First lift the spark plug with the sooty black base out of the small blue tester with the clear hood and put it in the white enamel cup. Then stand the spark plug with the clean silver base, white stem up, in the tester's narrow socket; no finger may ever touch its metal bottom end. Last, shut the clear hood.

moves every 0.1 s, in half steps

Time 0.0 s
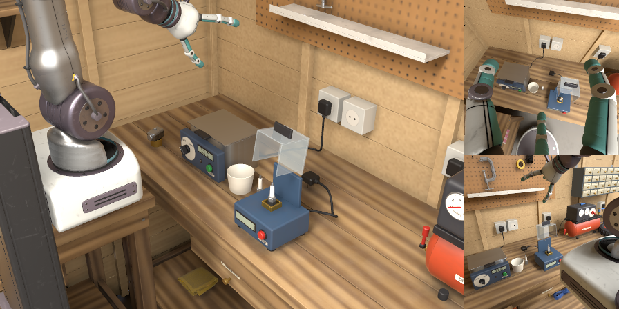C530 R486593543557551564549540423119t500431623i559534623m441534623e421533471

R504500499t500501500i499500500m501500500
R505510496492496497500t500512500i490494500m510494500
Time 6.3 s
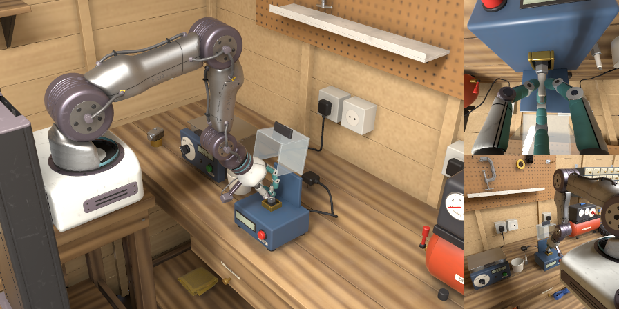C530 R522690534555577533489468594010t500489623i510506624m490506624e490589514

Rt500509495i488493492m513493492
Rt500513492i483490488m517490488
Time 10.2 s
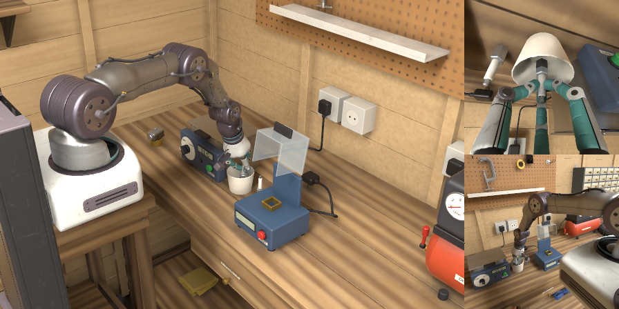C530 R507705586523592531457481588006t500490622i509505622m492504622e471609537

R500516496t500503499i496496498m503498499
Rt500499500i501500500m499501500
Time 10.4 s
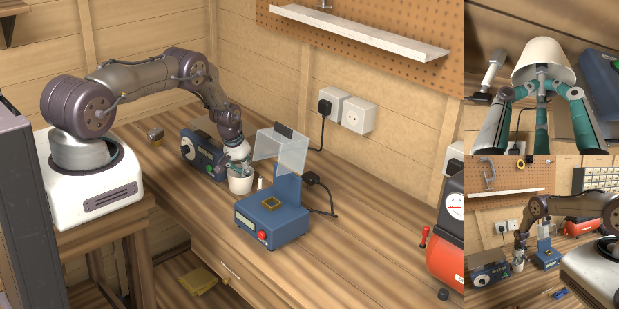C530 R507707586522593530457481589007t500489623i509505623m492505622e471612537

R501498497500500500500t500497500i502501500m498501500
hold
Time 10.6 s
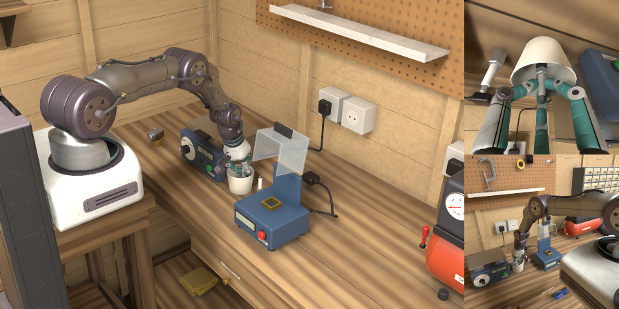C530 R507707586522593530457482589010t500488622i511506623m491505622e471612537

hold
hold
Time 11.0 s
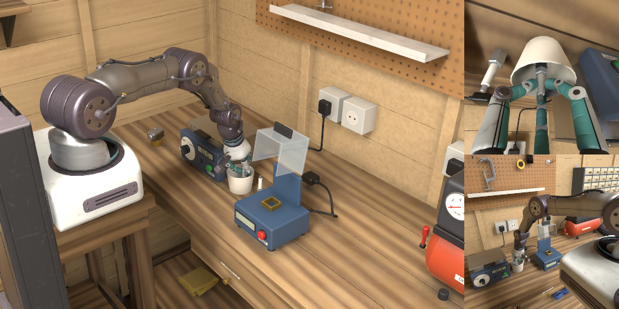C530 R507707586522593530457482589011t500487622i511506622m490506622e471612537

R499478498t500494500i506503500m493504500
R500458496t500492500i507504500m491505500
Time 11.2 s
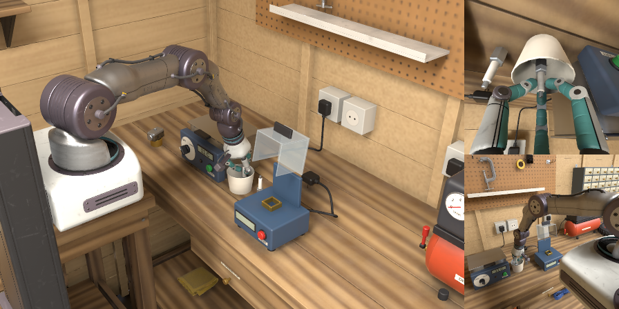C530 R507704586522593530457481589017t500484622i513508622m488507622e471611537

R501446491500498500500t500493501i507504501m492505501
R503448486497494499500t500496501
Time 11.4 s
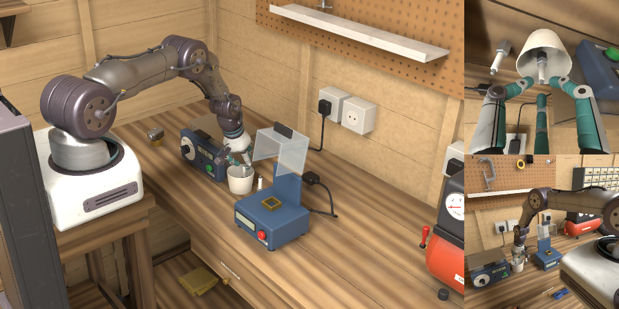C530 R507700585522593530457482588025t500480622i517510623m483510622e472605537

R509456473492486497500t500498501
R516468457488478496500
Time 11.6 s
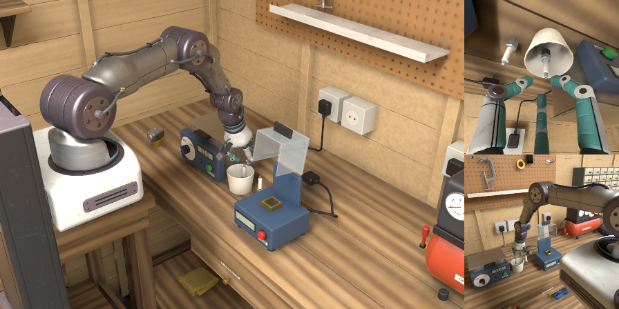C530 R508695582522593528451485586029t500479623i518511623m482511623e472600536

R521480449483474496500t500499500
R525490448483472496500
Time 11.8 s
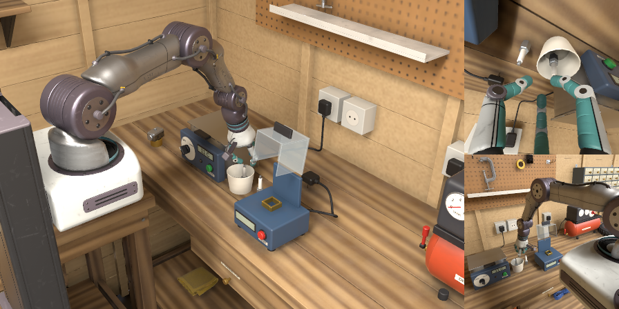C530 R510694579521594526445490583030t500478623i518511623m481511623e474597534

R526498451486472497500
R526502458488474496500
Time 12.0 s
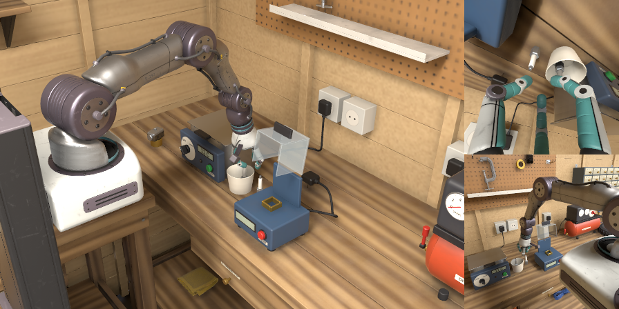C530 R513694573520595522435496576030t500478623i519511623m481511623e476596532

R522502468490480497500
R517500476493486498500
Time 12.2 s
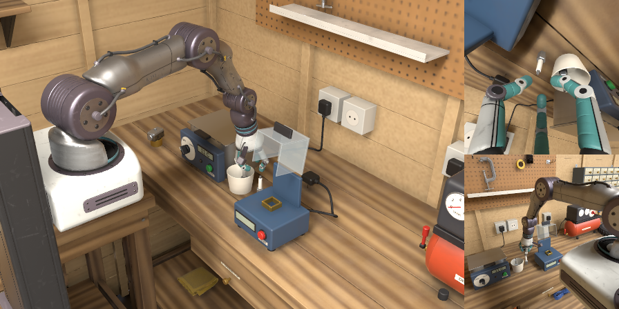C530 R515694570519596520430499571030t500478623i519511623m481511623e478596531

hold
R503498492
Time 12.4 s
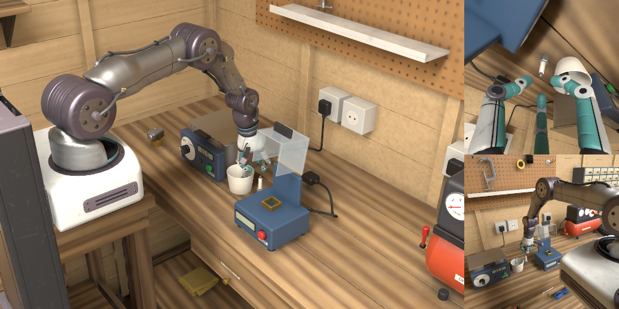C530 R516694569519596520429500570030t500478623i519511623m481511623e478596530

hold
hold
R504518500
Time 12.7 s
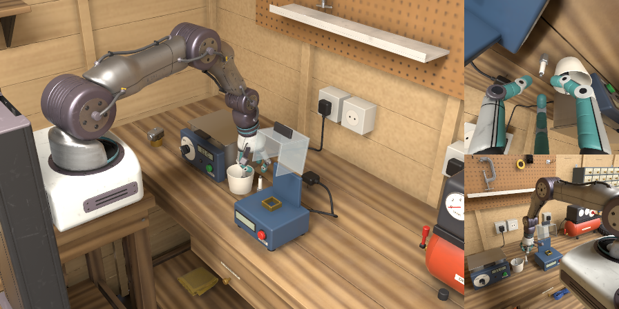C530 R516694569519596520429500570030t500478623i519511623m481511623e478596530

R506538504
R506544504
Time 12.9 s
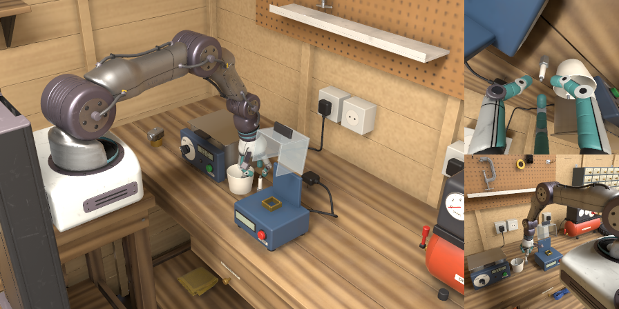C530 R516698570519596520429500570030t500478623i519511623m481511623e479601530

R506538504
R505534502
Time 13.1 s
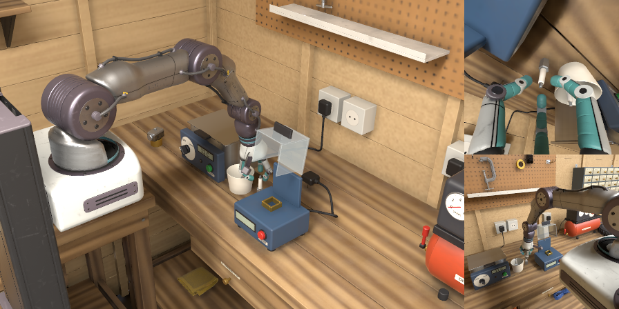C530 R517703571519596520429500570030t500478623i519511623m481511623e479605531

R503532503
R503530501
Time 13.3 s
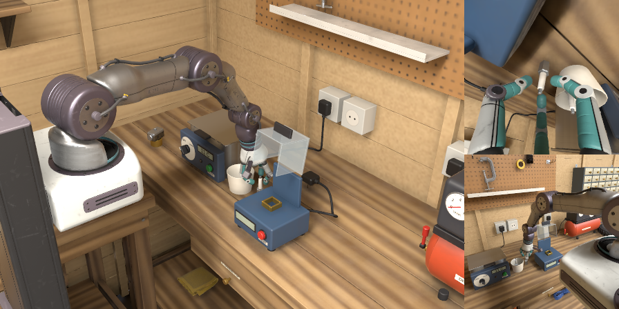C530 R517705571519596520429500570030t500478623i519511623m481511623e479610531

R503526501
R504516499
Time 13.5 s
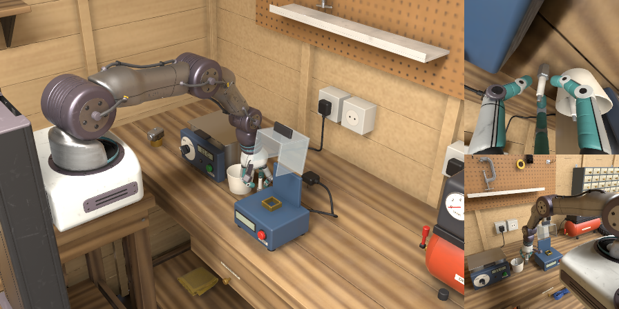C530 R518708572519596520429500570030t500478623i519511623m481511623e479613531

R501504497
hold
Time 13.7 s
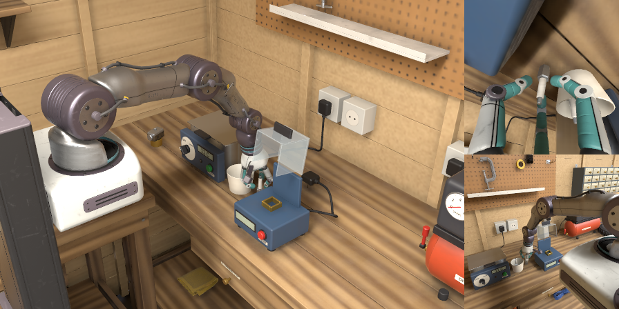C530 R518709572519596520429500570030t500478623i519511623m481511623e479614530

Rt500505500i495497500m504498500
hold
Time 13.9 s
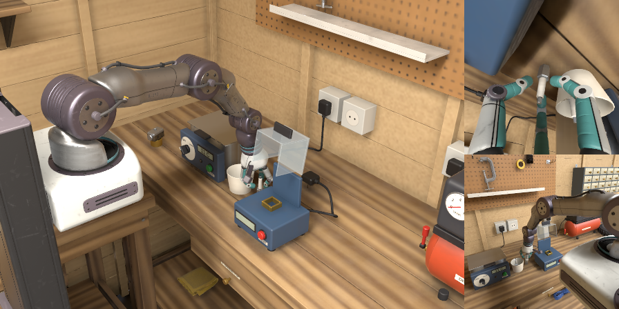C530 R518709572519596520429500570026t500480623i517510624m483510623e479614530

Rt500505500m504498500
Rt500505500i495497500m504497500
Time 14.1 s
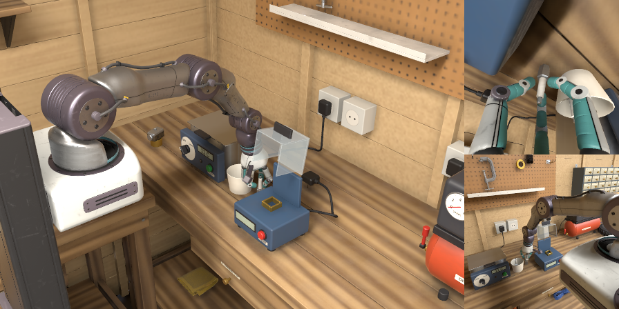C530 R518709572519596520429500570021t500482623i514508623m485509623e479614530

Rt500505500i495497500m504498500
Rt500505500i495497500m504497500
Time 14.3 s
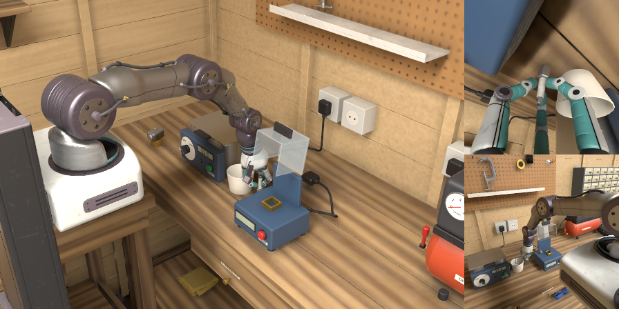C530 R518709572519596520429500570014t500486623i511506624m487507623e479614530

Rt500505500i495497500m505497500
Rt500505500i495497500
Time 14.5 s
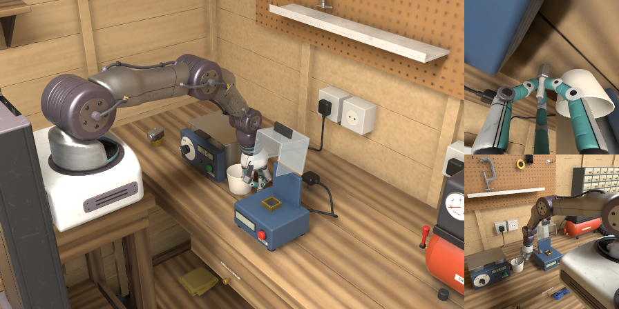C530 R518709572519596520429500570010t500488623i509505624m489506623e479614530

Rt500505500i495497500
Rt500503498i495497497m505497497
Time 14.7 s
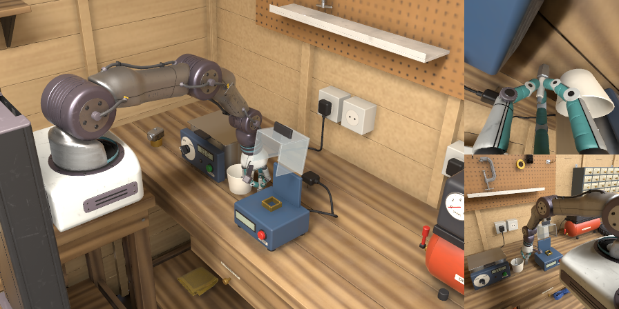C530 R518709572519596520429500570008t500490624i508505625m489506624e479614530

Rt500508495i488493492m512493493
Rt500509494i487492490m514492491
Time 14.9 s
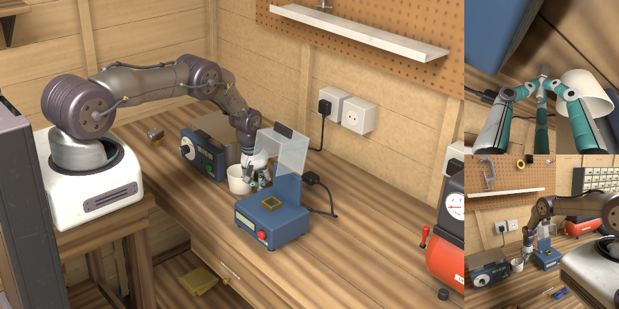C530 R518709572519596520429500570006t500490623i507504624m490506623e479614530

hold
Ri488493492
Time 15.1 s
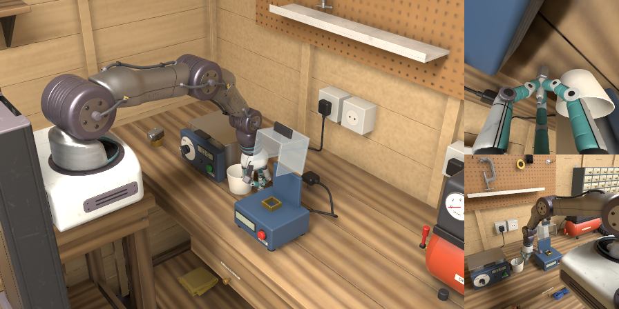C530 R518709572519596520429500570006t500490623i507504623m490506623e479614530

hold
Rm512493493
hold
R499496496
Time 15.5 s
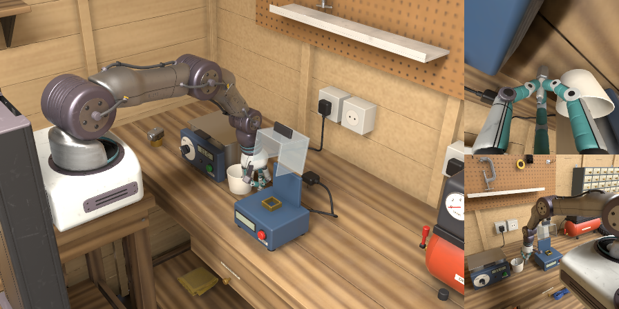C530 R518709572519596520429500570006t500490623i507504623m490506623e479614530

R498478494
R494460490502500499500
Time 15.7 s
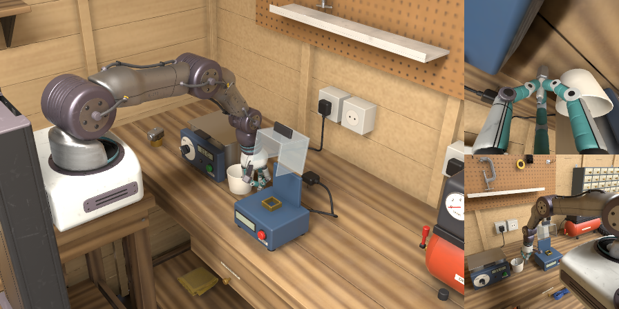C530 R518708571519596520429500570006t500490623i507504623m490506623e479612531

R482450477507504495500
R470450462512506491500
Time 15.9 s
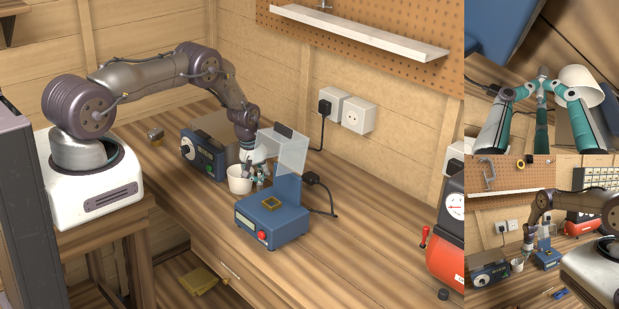C530 R516703570521595521430499571006t500490623i507504623m490506623e479605531

R457446444518510486500
R447444430522514485500
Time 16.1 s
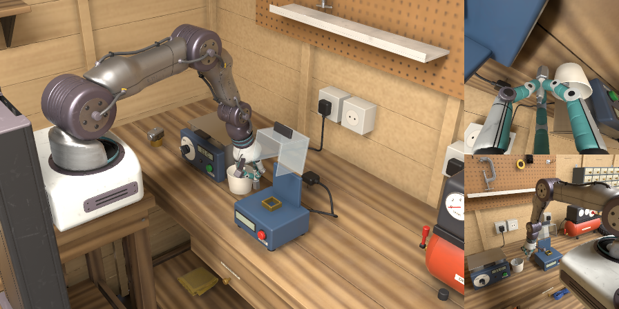C530 R513697565526593527432498573006t500490623i507504623m490506623e478595530

R443444419523516487500t500509495m513492492
R448448415521518488500t500511494i486492490m515491490
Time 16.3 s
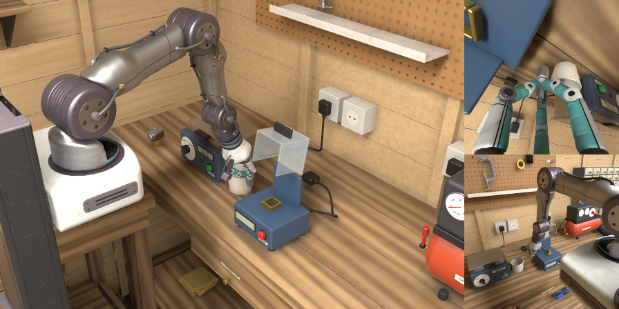C530 R507692558533589532436495577006t500491623i507504623m490506623e478586528

R458454409519524493500t500512493i484491489m516490489
R470462406516530498500m517490488
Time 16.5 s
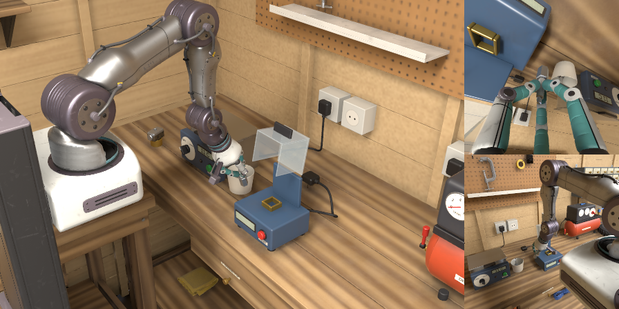C530 R503687549538585536442492581005t500491622i507504623m490505623e478581525

R487472411511532502500
R501480418508534505500m517490489
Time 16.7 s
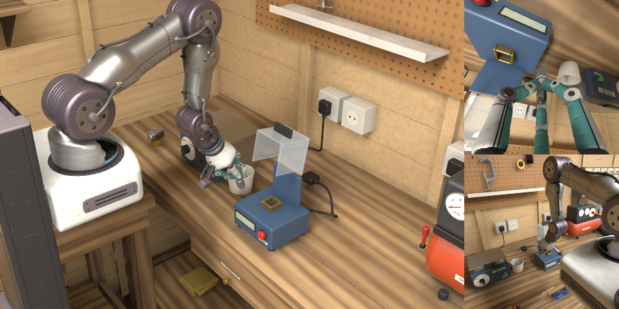C530 R501683540542584535452488587005t500491622i507504623m491505623e480579522

R515486432505534509500
R524490446504534511500
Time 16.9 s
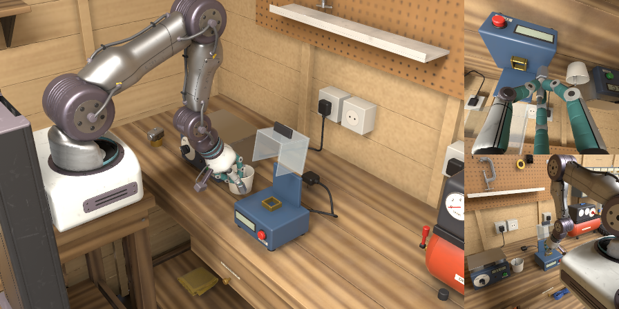C530 R502682533544584532463484591005t500491622i507504623m491505623e482577518

R536494460503534514500
R544498475504532516500
